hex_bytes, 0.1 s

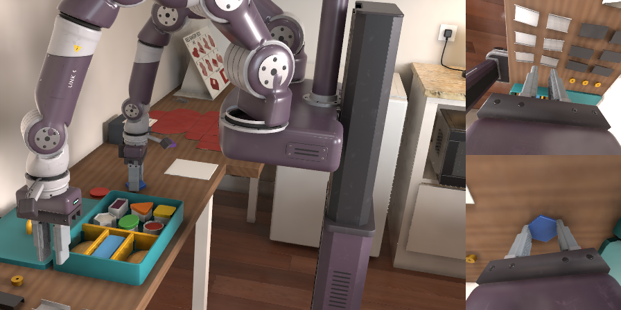R -235 654 1408, 0 100 0, -1 0 -100, 50. L -279 521 812, 1 100 0, -98 1 21, 24. Base. Camera 669, 2 37 93, 100 -6 0

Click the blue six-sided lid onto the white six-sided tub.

8007F974C800800800926800800800800800800BED800800800
